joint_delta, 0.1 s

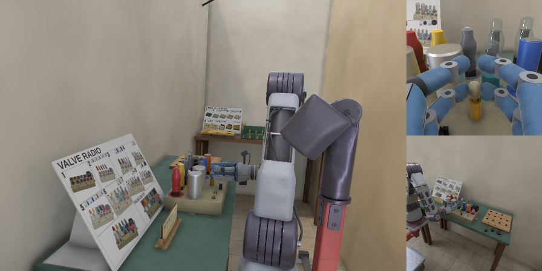R joints 98 24 132 82 91 -65, 514 -398 97, 100 -1 -4, -2 -100 -2, 8, tips 19 -12 146, 18 12 147, -18 13 147, -18 -13 147. Torso joints 217. Base. Camera 406 629 426, 15 -97 -18, -99 -16 4

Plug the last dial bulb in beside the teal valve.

R500503501500499496501t500500500i500500500m500480491r500520491 B500500500
